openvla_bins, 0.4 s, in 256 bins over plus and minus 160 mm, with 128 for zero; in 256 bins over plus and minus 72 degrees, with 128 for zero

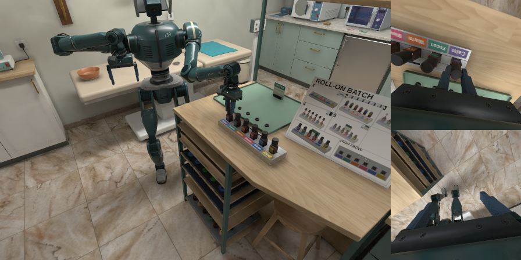R -352 -251 1120, 4 80 60, -97 17 -16, 110. L 173 -101 1113, 5 80 59, -56 -46 68, 24. Base. Camera 685, -4 -80 -60

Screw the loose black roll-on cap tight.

128 128 128 128 128 128 255 128 128 128 130 159 152 0 128 128 128
